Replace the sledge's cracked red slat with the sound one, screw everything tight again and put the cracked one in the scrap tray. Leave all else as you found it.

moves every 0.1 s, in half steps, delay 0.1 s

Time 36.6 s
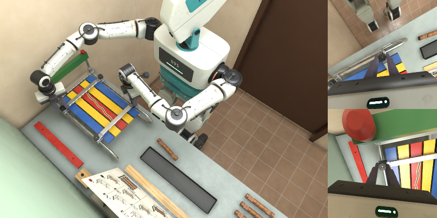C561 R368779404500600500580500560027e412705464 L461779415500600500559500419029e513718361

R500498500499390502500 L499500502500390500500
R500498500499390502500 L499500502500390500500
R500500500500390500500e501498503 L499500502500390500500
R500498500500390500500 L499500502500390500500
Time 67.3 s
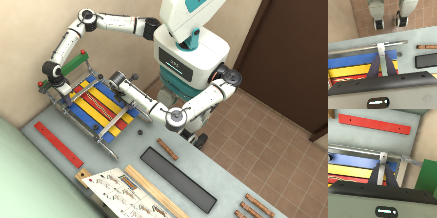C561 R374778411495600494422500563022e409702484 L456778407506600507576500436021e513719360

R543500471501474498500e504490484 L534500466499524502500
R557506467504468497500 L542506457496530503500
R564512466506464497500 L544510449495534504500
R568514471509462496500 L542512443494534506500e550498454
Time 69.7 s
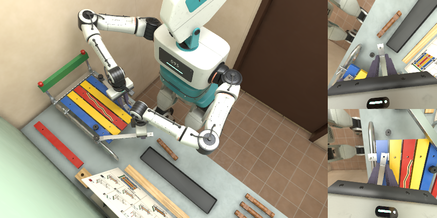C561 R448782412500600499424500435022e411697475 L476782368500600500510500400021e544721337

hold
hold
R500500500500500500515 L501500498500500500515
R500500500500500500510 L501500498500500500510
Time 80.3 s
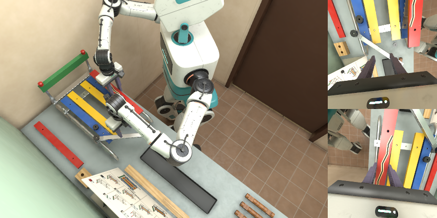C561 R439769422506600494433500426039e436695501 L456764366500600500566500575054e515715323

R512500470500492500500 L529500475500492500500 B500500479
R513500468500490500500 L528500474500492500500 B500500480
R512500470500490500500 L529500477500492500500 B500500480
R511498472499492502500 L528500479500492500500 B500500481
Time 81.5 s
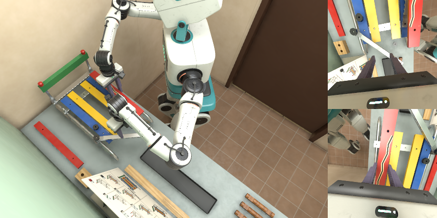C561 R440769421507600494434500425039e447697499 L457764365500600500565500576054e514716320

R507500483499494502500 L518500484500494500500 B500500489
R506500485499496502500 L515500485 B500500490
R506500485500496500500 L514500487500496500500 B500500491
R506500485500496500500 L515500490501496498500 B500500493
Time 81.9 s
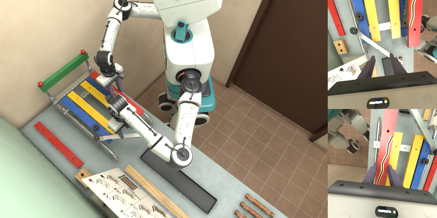C561 R440769420506600494434500425039e449698498 L457764364499600500565500576054e515717320

R505498487500496500500 L512500491501496498500 B500500494
R504498488 L511500492 B500500495
R502500492500498500500 L508500493498498499500 B500500495
R503500495500498500500 L507500495
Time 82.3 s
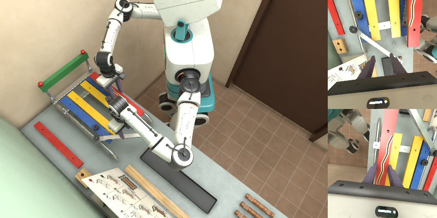C561 R440769419506600494435500424039e450698497 L458764364500600500564500577054e516717320

R503500495500498500500 L505500496500498500500 B500500498
R503500495500498500500 L506500494
R502498496 L505500496500498500500
R502498496 L504500497
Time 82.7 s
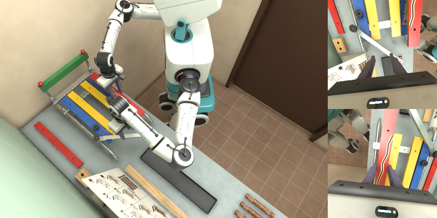C561 R440769419506600495436500423039e451699496 L459764363500600500564500577054e517717320

hold
hold
hold
R487500511 L481502494
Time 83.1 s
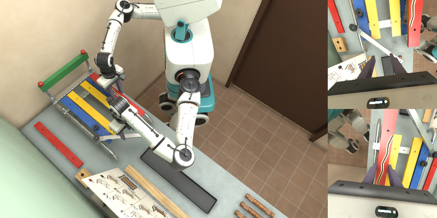C561 R441769418506600495436500423039e451699496 L459764363500600500563500577054e517717320

R474500522 L458504486
R460500531 L434506480
R455498537 L414508474
R460498531 L403508470
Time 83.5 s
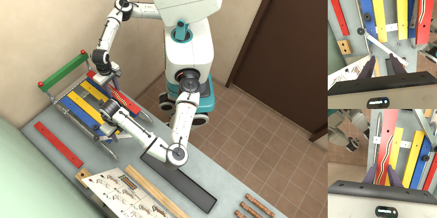C561 R434769424506600494436500423039e450699499 L448765359501600500564499577054e512717321

R471500523 L398510470
R484500512 L396510469
L395508468e429496534
R500500500 L395508468e428490541
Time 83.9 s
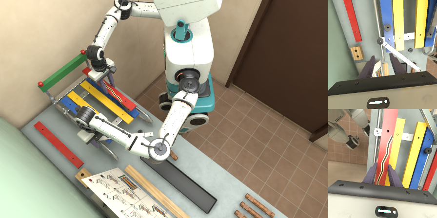C561 R429769428507600494436500423039e449700503 L426767353502600501564498577054e496718326

L395508468
L397508467498498504500
L401506469
L420510475
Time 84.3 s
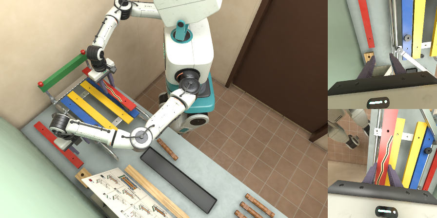C561 R429769428506600495436500423039e449701503 L404769346502600501563498578054e479717337

L440514481
L450518482
L451518485
L463544489
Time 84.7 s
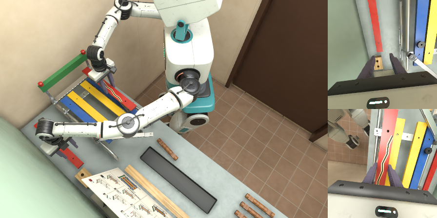C561 R429769428506600495436500423039e449701503 L393772342501600501563498578054e465715351

L479580493
L492600493
L495598497
L496578500
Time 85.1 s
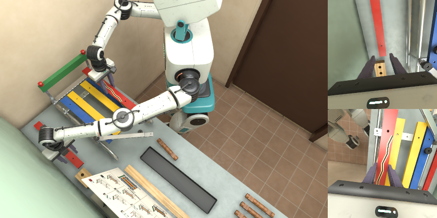C561 R429769428506600495436500423039e449701503 L388790341501600500563499578054e460721360

L497554501
L498530499
hold
hold
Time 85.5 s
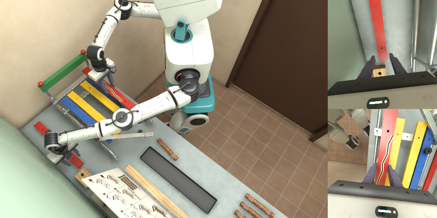C561 R429769428506600495436500423039e449701503 L387800341500600500563499578054e459727363

hold
hold
R501500498500498500500 L502500496
R502498496 L506500494 B500500497
R501498494500498500500 L507500490500498500500 B500500492
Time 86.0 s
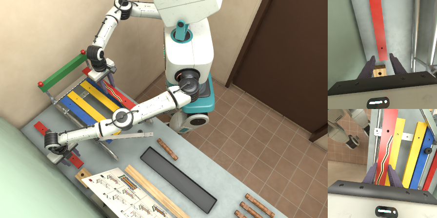C561 R429769428506600495436500423039e449701503 L387800341500600500563500578054e459727363

R502500492 L507500490 B500500488
R503500490500498500500 L511500488500498500500 B500500484
R504500484500496500500e505494487 L517500482500496500500 B500500482
R506498481500494500500 L521500473500494500500 B500500481
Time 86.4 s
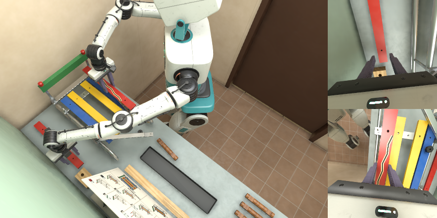C561 R429769430506600495435500424039e451701504 L385800343500600500564500576054e458728360

R505498478500494500500 L524500468500494500500 B500500481
R506500476500494500500 L524500468500494500500e527494458 B500500482
R506500476500494500500 L524500468500494500500e525494461 B500500485
R507500479500494500500 L523500469500494500500 B500500489
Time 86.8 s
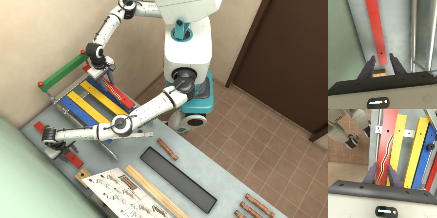C561 R428769431507600494434500425039e454701504 L384800346500600500566500576054e458728356

R506500481 L521500473502494501500 B500500493
R505500482499496502500 L517500477
R503498486499496502500 L515500481501496498500
R501498489500496500500 L512500486
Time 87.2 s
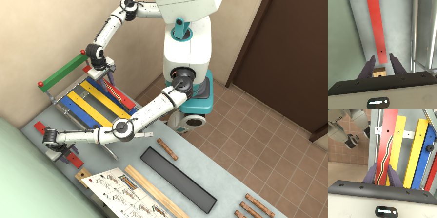C561 R429769430506600494435500424039e456701502 L385800343499600500564500577054e461728351

R501500494 L507500490500498500500
hold
hold
hold
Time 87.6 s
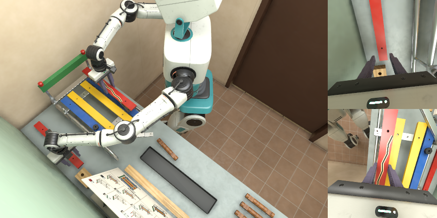C561 R429769428507600495436500423039e456702500 L387800341500600500563500578054e462728349

R500500500 L499514502
L498528504
L495540504
L495542504
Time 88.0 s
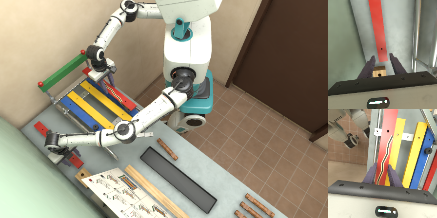C561 R429769428506600494436500423039e456702500 L387802341500600500563500578054e462729350

L498538504
L500526500
L500514500
hold
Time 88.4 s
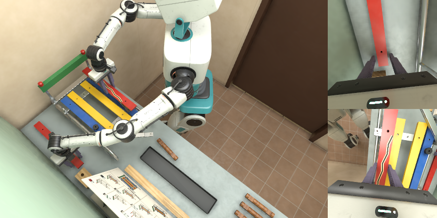C561 R429769428506600495436500423039e456702500 L387811342500600500563500578054e460733353

hold
L500500500500500500471
hold
hold
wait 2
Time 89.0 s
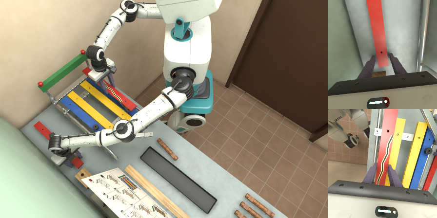C561 R429769428507600495436500423039e456702500 L387812342500600500563500578046e460733353

hold
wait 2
L500478500
L500454500
L498426499
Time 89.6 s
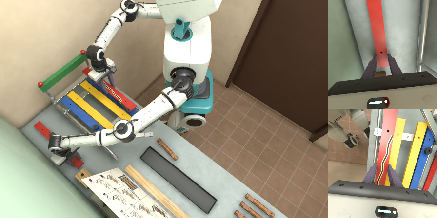C561 R429769428507600495436500423039e456702500 L387810342500600500563500578039e460733352

L500406500
L499394502
L502390501
L510392503e507450488
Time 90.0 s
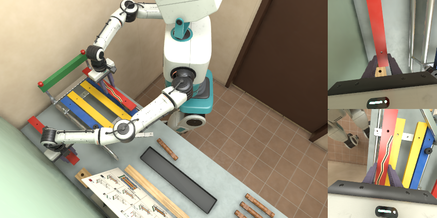C561 R429769428507600495436500423039e456702500 L386791342500600500563500578039e461725349

L522402510e519456478
L547438519e540482456
L570474526e561506438
L587492533e572508439
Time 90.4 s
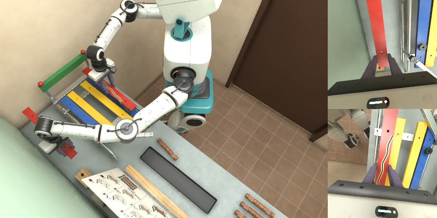C561 R429770428507600495436500423039e456702500 L390772343500600499563501578039e466717344

L597496539
L605500541
L605500541
L604502543
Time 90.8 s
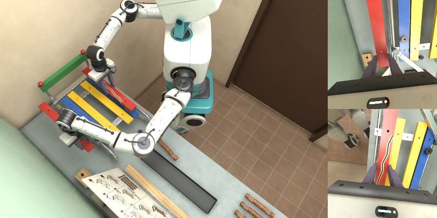C561 R429769428507600494436500423039e456702500 L409770351499600499563502578039e483719331

L604502543
L601500544
L601500544
L581500560
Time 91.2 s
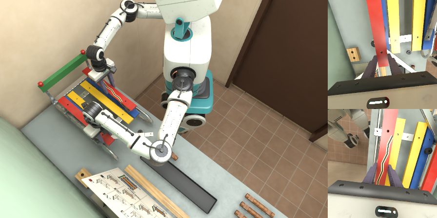C561 R429769428507600494436500423039e456702500 L435770360499600499563502578039e499719324

L544500583
L508504595
Re500500500 L486510593e425502525
L484520567e446500521
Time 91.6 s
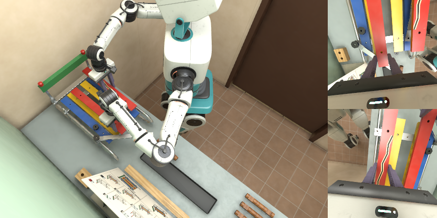C561 R429769428506600495436500423039e456701500 L446770376500600499563501578039e497719324

L491532529
L499538506
L500536500
L500524500
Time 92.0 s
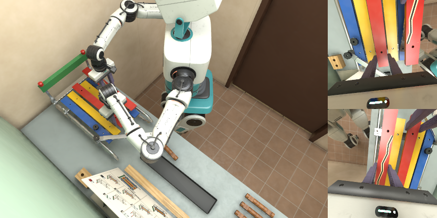C561 R429769428506600495436500423039e456701500 L444777385500600500563500578039e490720327

hold
L500500500
hold
hold
L499502502
